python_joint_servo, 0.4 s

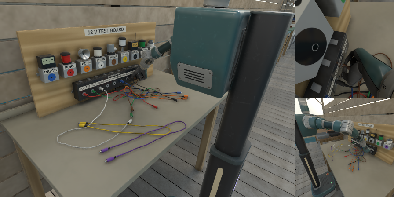R joints 81 50 -119 72 -122 36 -21, 667 -354 67, 60 42 -68, 3 -86 -50, 1, tips 16 36 107, 18 58 108, 6 45 63, -10 43 56, -22 42 51. Torso joints 757. Base. Camera -170 574 557, 54 -71 -46, -78 -62 5
arm.servo_j([1.414, 0.873, -2.078, 1.256, -2.128, 0.623, -0.367])
arm.gripper.move(0.001)
arm.move_thumb(0.016, 0.036, 0.107)
arm.move_index(0.018, 0.058, 0.108)
arm.move_middle(0.006, 0.045, 0.063)
arm.move_ring(-0.010, 0.043, 0.056)
arm.move_little(-0.022, 0.042, 0.051)
torso.move(0.757)
base.move(0.000, 0.000, 0.000)

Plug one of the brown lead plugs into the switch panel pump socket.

arm.servo_j([1.410, 0.851, -2.073, 1.221, -2.101, 0.609, -0.395])
arm.gripper.move(0.000)
arm.move_thumb(0.022, 0.065, 0.081)
arm.move_index(0.026, 0.026, 0.083)
arm.move_middle(0.006, 0.044, 0.064)
arm.move_little(-0.021, 0.042, 0.051)
